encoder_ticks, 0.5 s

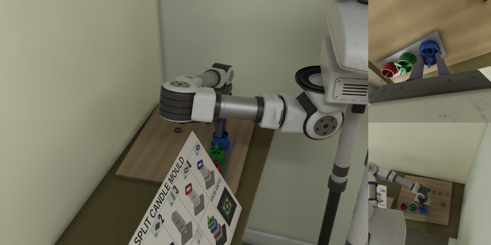R joints -18 101 102 128 88 73 89, 513 -260 84, 0 0 -100, -29 -96 0, 30. Torso joints 684. Base. Camera 392 994 988, 16 -81 -57, -98 -17 -4
1838,3202,3211,3506,3053,2882,3058,30,684,0,0,2048

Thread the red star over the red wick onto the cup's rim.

1835,3244,3130,3489,2966,2923,3069,30,684,0,0,2048
